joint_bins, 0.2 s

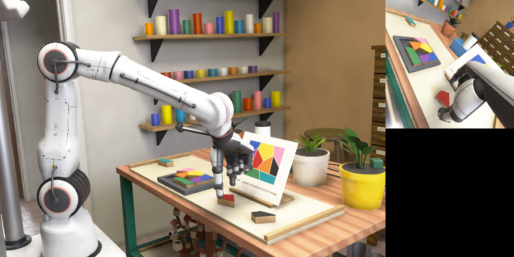R joints 35 -1 117 25 64 -104, 508 -151 69, 0 1 -100, 87 50 0, 57, tips 21 13 177, 21 121 178, 9 62 105, -14 57 94, -30 55 84. Torso joints 385. Base. Camera -204 -1054 483, 54 82 -20, 83 -56 -4

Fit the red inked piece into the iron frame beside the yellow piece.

128 128 129 129 127 128 81 128 131 125 128 122 122 128 128 128 128 128 128 128 128 128 128 128 128 128
